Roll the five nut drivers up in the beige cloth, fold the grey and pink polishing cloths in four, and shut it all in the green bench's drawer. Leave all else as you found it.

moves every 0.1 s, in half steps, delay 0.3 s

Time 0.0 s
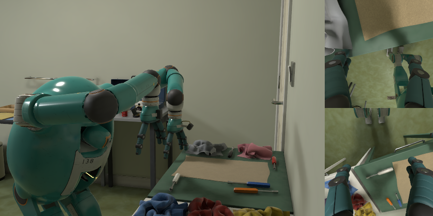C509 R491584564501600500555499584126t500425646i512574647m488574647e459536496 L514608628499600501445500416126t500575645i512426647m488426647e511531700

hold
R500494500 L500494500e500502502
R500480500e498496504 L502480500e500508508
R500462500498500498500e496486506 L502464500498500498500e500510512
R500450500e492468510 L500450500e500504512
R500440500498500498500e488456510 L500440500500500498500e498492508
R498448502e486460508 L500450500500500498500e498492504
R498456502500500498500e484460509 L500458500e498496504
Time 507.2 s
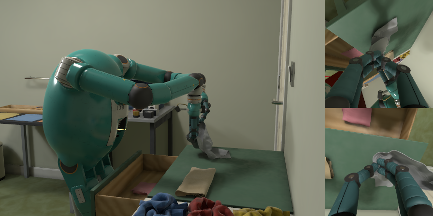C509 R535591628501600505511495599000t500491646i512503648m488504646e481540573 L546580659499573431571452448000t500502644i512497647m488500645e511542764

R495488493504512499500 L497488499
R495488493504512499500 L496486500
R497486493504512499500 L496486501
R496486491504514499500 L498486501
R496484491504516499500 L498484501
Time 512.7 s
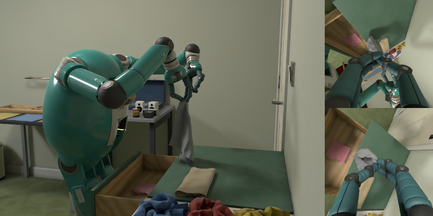C509 R524548612536588532588457522000t500491646i512503648m488504646e460535546 L538545661499573431571452448000t500503642i512500644m488497646e512525767

hold
Lt500504501m500498501
hold
Li500496501m500499500
Lt500500499i500500499m500501499
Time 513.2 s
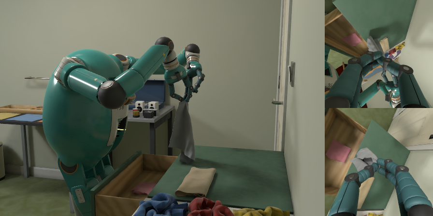C509 R524548612536588532588457522000t500491646i512503648m488504646e460535546 L538545661499573431571452448000t500504642i512499645m488497646e512525767

Lt500494497i500506497m500505497
Lt500489496i500510496m500508497
Lm500508497
Lt500496499i500503499m500504499
Lt500502502i500499501m500499501
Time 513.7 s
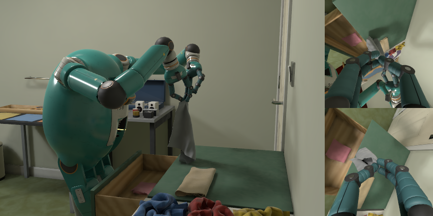C509 R524548612536588532588457522000t500491646i512503648m488504646e460535546 L538545661499573431571452448000t500506642i512495646m488497645e512525767

Lt500502501m500499500
hold
hold
hold
Lm500501500
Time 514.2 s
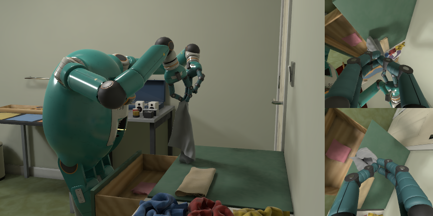C509 R524548612536588532588457522000t500491646i512503648m488504646e460535546 L538545661499573431571452448000t500505643i512496646m488496646e512525767

hold
Li500501500
R500498500498496501500 L500502500t500504501i500497500m500497500
R501494502497490499500 L502504499501500502500t500516502i500485501m500486501
R499492503497486499500 L503506501t500525502i500476501m500477501
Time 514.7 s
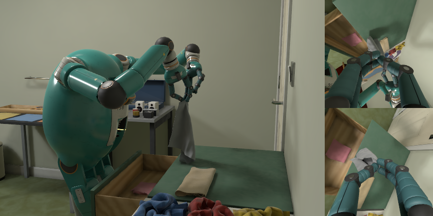C509 R524548612536588532588457522000t500491646i512503648m488504646e460535546 L538545661499573431571452448000t500505643i512496646m488496646e512525767

R498492501496484500500 L505508502499500503500t500522501i500478500m500478500
R498490501495482498500 L505508502500500504500
R499490503495482498500 L504508500500500504500t500505500
R499488503493480498500 L504510500500500504500
R499488503493476498500 L505510502500500504500
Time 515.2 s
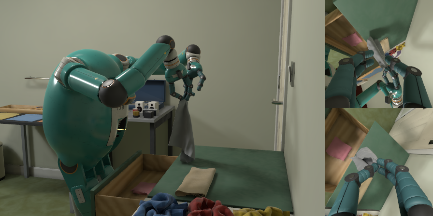C509 R524546612533589533584457533000t500491646i512503648m488504646e461533546 L539546661498573431572454449036t500529645i512475647m488476647e512526766

R499486503493474498500 L508512503500500504500
R498486501493474498500 L508512503500500506500t500499500
R499484503493472498500 L507512502500500506500
R499484503490468497500 L507512502500498504500
R497484503490466497500e508468503 L507514502500498506500
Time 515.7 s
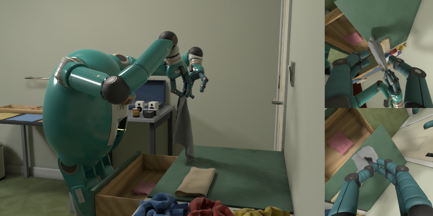C509 R523544613528590534576458550000t500491646i512503648m488504646e463531548 L540549661495572431574456449043t500531645i512471647m488471646e513528766

R497484503490466497500e504460499 L508516503500500506500
R499486503490466497500e506468504 L510516503500500506500
R499494503490464497500e507474506 L510516503498500507500
R501496502490462497500e504470505 L510514503498500507500
R501498502490464497500 L510516503500500506500
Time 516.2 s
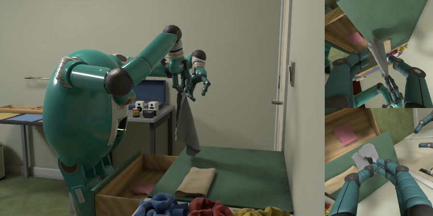C509 R522539614520592533556462573000t500491646i512503648m488504646e466524549 L542552662491572431576461449043t500531645i512471647m488471646e513530765

R499496503492464497500e510482509 L510514503500500506500
R499496503490464497500e507472506 L508516503501500508500
R501496502490464497500 L510516503501500508500
R499494503490464497500e508474510 L510516503498498507500
R499498503491464499500e506468509 L510518503498498507500
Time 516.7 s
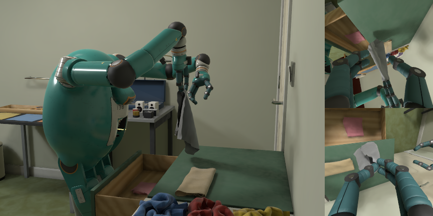C509 R522538614510595529523469592000t500491646i512503648m488504646e468516551 L545557663486571431579466449042t500531645i512471647m488471646e513533763

R499496503490464497500 L507516502500500506500
R499496503492462497500e506472510 L507514502500500506500
R499498503490464497500e504470511 L507516502500500506500
R501496502490464497500 L506516500498500507500
R500496504490464497500e505472513 L506514498498500507500
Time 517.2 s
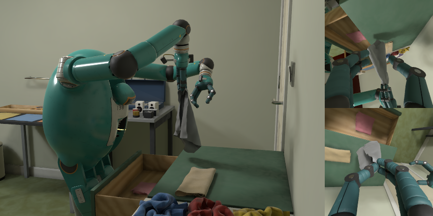C509 R522537615504597523490478597000t500491646i512503648m488504646e470509554 L547561663481569430581471450042t500531645i512471647m488471646e514536762

R499498503490464497500 L504516499498498507500
R499494503490464497500e504472511 L504516499498498507500
R499498503491464499500e503470514 L502516499498498507500
R499498503492462501500 L501516497498498507500
R499498503493462503500e507476517 L503514497498498505500
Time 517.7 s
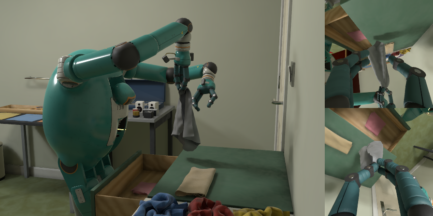C509 R521536615499599514457487589000t500491646i512503648m488504646e471502557 L548565663477567429584476451042t500531645i512471647m488471646e514538760

R501502502493464505500e507474517 L501518497498500505500
R501498502493464503500e505470517 L503514497496500506500
R499498503493464503500e503472518 L503512497497498508500
R499500503493464505500e504472520 L501516497498498507500
R499500503493464505500e505476519 L501516497498498507500
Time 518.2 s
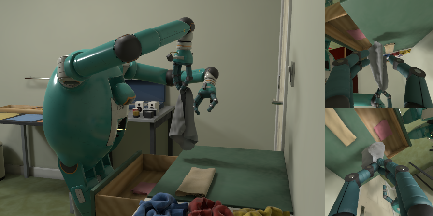C509 R521536615494600506429492570000t500491646i512503648m488504646e473495562 L549570663474564428585480452042t500531645i512471647m488471646e514542759

R501500502491462504500 L501516497498500507500
R500500500491464504500e504478520 L501516497498500507500
R498498501493464505500 L503514497498498505500
R499498503493464505500e501478519 L501514497498498505500
R499504503493466505500e503478518 L501516497498498507500
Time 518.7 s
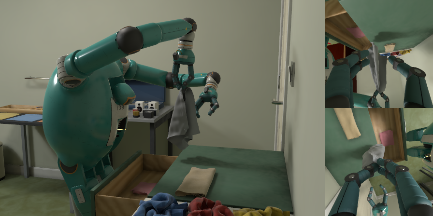C509 R521536616489599495409493542000t500491646i512503648m488504646e474489567 L549574662470561426587485453042t500531645i512471647m488471646e514545757

R499500503493468503500 L501514497498500507500
R498500501493468503500e501484514 L501512497498500505500
R498500501495470504500e496476517 L501512497498498505500
R499500503495474504500 L501510497498498505500
R499500503494476502500 L501510497
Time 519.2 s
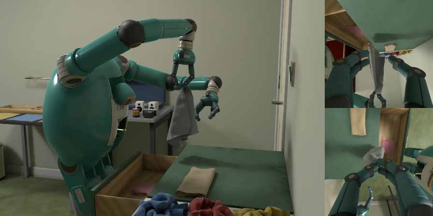C509 R521536616489598485401491514000t500491646i512503648m488504646e475485571 L549577661468558425588489454042t500531645i512471647m488471646e514547756

R500502500494476502500 L502512499500500504500
R500500500494478502500 L501510497500500504500
R498500501496482501500 L501508497499500503500
R498500501497484503500 L500506500499498503500
R500500500497484503500 L500506500499498503500
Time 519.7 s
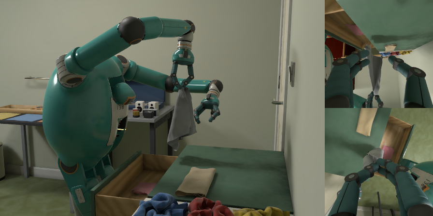C509 R520536616490597477401488490000t500491646i512503648m488504646e475482574 L550580661466555424589492455042t500531645i512471647m488471646e513549754

R500500500496486501500 L500506500499500503500
R500500500498492501500
hold
hold
hold
